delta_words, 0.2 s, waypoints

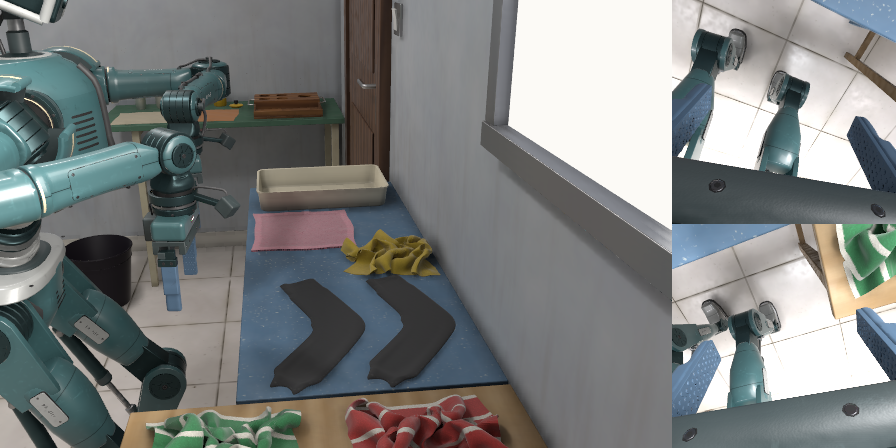R -241 447 895, -1 100 0, 1 0 -100, 110. L -291 446 1212, 1 100 -1, 27 -1 -96, 110. Base. Camera 1428, -1 37 93, 100 2 0

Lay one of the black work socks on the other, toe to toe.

R left 1 near 1 tipaway 0 L left 1 down 1 near 1 tipaway 0 B631516463
